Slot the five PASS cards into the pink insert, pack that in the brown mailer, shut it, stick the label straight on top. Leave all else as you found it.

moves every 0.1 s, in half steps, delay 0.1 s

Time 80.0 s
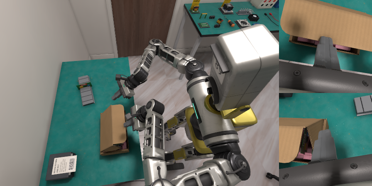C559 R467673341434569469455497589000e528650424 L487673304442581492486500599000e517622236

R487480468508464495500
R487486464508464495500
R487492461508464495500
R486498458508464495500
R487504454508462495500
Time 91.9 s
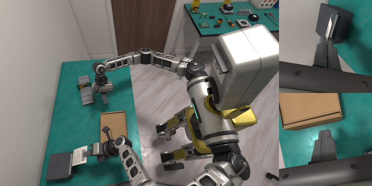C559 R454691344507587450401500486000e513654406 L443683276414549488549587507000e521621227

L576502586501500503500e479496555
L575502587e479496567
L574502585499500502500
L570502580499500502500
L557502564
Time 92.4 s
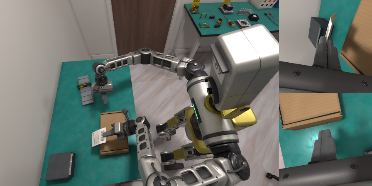C559 R454691344507587450401500486000e513654406 L464683298413548488547588506000e515621244

L543502548
L522502526
hold
hold
hold
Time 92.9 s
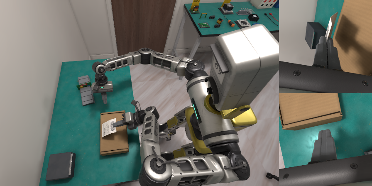C559 R454691344507587450401500486000e513654406 L471683307413547488547588506000e514622250

R503502476 L501516498
R507504448 L506530499499498502500
R512508418 L514536500
R514508403 L521534501500498500500
R515508394 L525534502
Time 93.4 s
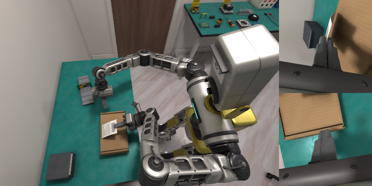C559 R456692331507587450401500486000e510655399 L473689307413547487546588506000e513626253

R515508394 L522534502
R514510395 L519536503
R513514401 L515536502
R508530434 L511536502
R504548472 L509532501500500500514
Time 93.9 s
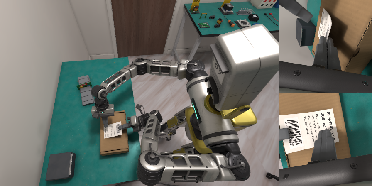C559 R460695304507587450401500486000e505657383 L478698307413547487546588507000e512633256

R500548496
R500534500 L503500502
R500518500
L503496499
L521494501
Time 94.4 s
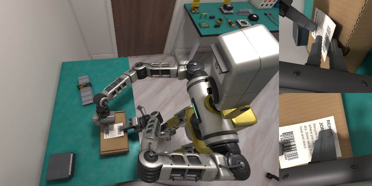C559 R460704303507586450401500486000e506660383 L479701308413547487546588507014e512634257

L540488500501498498536
L545478481508496491500
R502504501 L538470455514492485500e505466444
R509496501 L535470430518488476500e513462411
R519486503 L524462425519486474500
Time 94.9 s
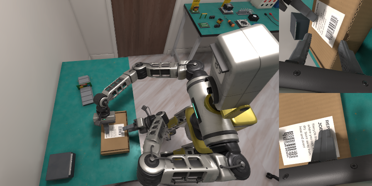C559 R461704303507586450401500487000e506660383 L489696302417554487553584515050e513629247

R532486506 L520462423520486472500
R541496507 L520462427520488475500
R533514504 L516470441517490480500
R518520502 L511478457511492486500
L505490477505496492500
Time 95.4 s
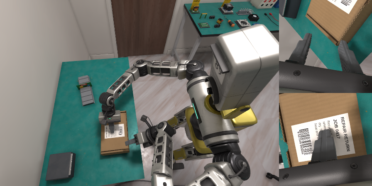C559 R468703304506587450401500487000e508661389 L494686284432573490566567534050e524623220

R503504502
R511494502
R519484503
R530486505e503488521 L500500500
R539498506
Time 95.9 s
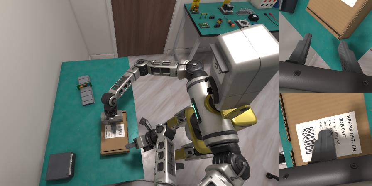C559 R472702304506587450401500487000e508660392 L494686282434574491568565536050e525622219

R533512504
R518520502
R506516502
hold
hold
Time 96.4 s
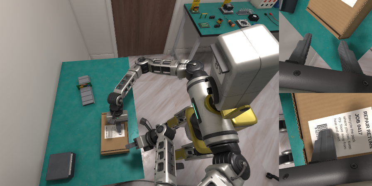C559 R477704305506586450401499487000e510661395 L494685282434574491567565536050e525622219

R502484501
R500462507501500498540
R498446534500500500540
R497450564500500500540
R493456586500500500521
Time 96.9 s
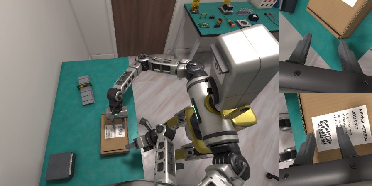C559 R477695312506587450401500487049e511657400 L494686282434574491567565536050e525622219

R494462591
R496466589
R496468585
R497474569
R498482548
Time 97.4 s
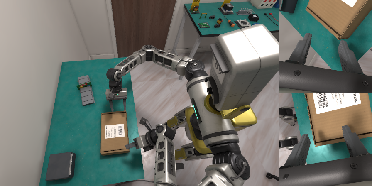C559 R476686334506587450401500487060e519653414 L494685282434574491567565536050e525622219

R498492525
hold
hold
hold
hold
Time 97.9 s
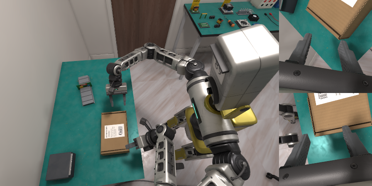C559 R475685338507587450401500487060e521652416 L494686282434574491567565536050e525622219

hold
hold
hold
hold
hold
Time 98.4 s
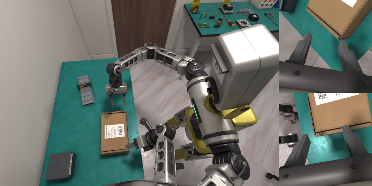C559 R475685338507587451401500487060e520652416 L494686282434574491567565536050e525622219

done
